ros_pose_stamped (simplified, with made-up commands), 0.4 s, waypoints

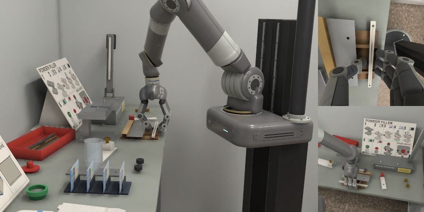R 286 -291 35, -7 3 -100, -92 39 7, 24, tips 0 -25 176, 30 22 178, 0 22 178, -30 22 178. Base. Camera 819 1273 493, -32 -92 -22, -94 33 2
pose: {position: {x: 0.2861, y: -0.2914, z: 0.0354}, orientation: {x: 0.551, y: -0.834, z: -0.033, w: 0.018}}
gripper: {position: 0.0238}
thumb: {thumb_x: 0.0000, thumb_y: -0.0248, thumb_z: 0.1759}
index: {index_x: 0.0303, index_y: 0.0219, index_z: 0.1779}
middle: {middle_x: 0.0000, middle_y: 0.0223, middle_z: 0.1781}
ring: {ring_x: -0.0303, ring_y: 0.0218, ring_z: 0.1777}
base: {forward: 0.0000, left: 0.0000, turn_left: 0.000}

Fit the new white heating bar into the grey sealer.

pose: {position: {x: 0.2863, y: -0.2917, z: 0.0348}, orientation: {x: 0.551, y: -0.833, z: -0.032, w: 0.018}}
gripper: {position: 0.0146}
thumb: {thumb_x: 0.0000, thumb_y: -0.0198, thumb_z: 0.1759}
index: {index_x: 0.0303, index_y: 0.0169, index_z: 0.1779}
middle: {middle_x: 0.0000, middle_y: 0.0173, middle_z: 0.1781}
ring: {ring_x: -0.0303, ring_y: 0.0179, ring_z: 0.1777}
base: {forward: -0.0001, left: 0.0000, turn_left: 0.000}
